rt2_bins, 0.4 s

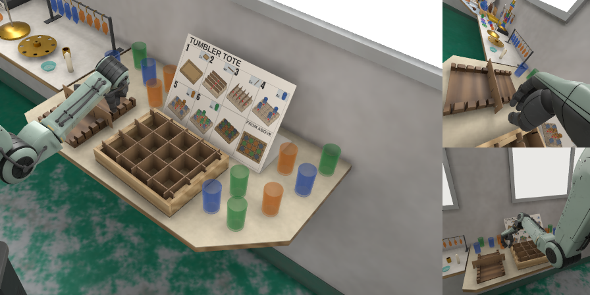R 558 -283 134, 4 2 -100, 100 5 5, 12, tips 20 40 148, 30 71 150, 8 72 150, -13 48 79. Base. Camera -646 -470 1160, 69 -9 -72, -10 -99 3

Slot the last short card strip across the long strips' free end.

0 157 156 128 128 132 70 229 128 128 128 128 128 128 128 128 128 128 128 128 128 128 128
